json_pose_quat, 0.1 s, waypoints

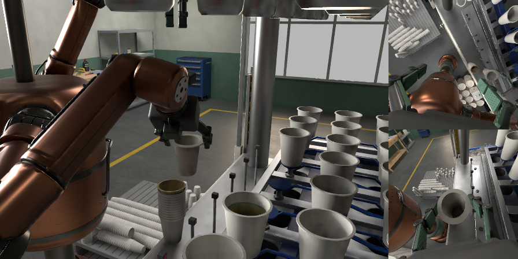R 375 -330 174, 36 65 -67, 88 -48 0, 88. L 431 -33 437, 0 0 -100, 0 -100 0, 138. Camera 159 -1054 455, 29 90 -32, 95 -31 0
{"right": {"position": [0.375, -0.330, 0.174], "rotation": [0.205, -0.786, -0.468, -0.349], "gripper": 0.088}, "left": {"position": [0.431, -0.033, 0.437], "rotation": [0.000, -1.000, 0.000, 0.000], "gripper": 0.138}}

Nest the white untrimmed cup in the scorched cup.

{"right": {"position": [0.358, -0.294, 0.147], "rotation": [0.242, -0.732, -0.548, -0.323], "gripper": 0.087}}
